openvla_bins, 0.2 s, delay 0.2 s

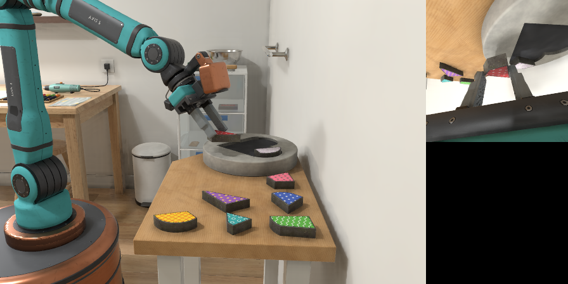R 8 -28 883, 57 81 -14, 54 -25 81, 40. Camera 329, 0 -96 -30

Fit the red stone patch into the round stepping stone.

132 125 134 128 93 118 82
